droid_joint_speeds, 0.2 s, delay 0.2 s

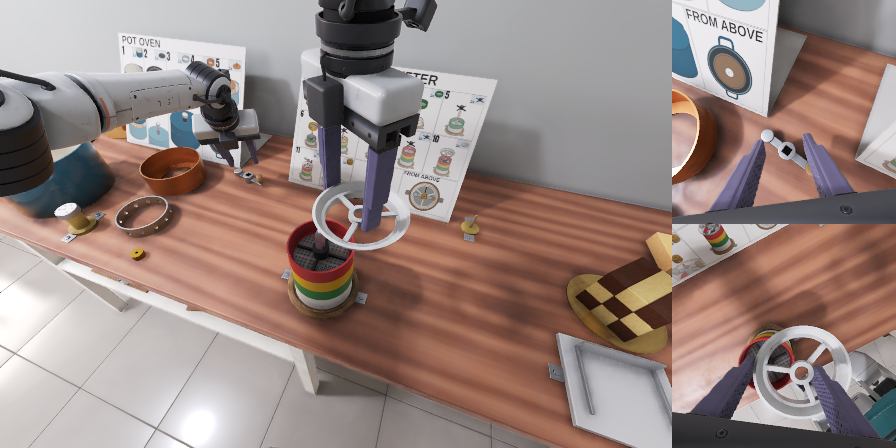R joints 122 12 -102 89 -58 87 -54, 415 -5 1040, -1 -1 -100, -81 -59 1, 79. L joints 96 19 -119 42 -83 55 -139, 745 276 872, 44 11 -89, 25 -97 0, 52. Torso joints 319. Base. Camera 149 3 1287, 67 3 -74, 4 -100 0

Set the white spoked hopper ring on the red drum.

[-0.15, -0.23, -0.01, -0.24, -0.09, -0.04, -0.19, 0.42, 0.00, 0.00, 0.00, 0.00, 0.00, 0.00, 0.01, 0.60, 0.000, 0.000, 0.000, 0.00]
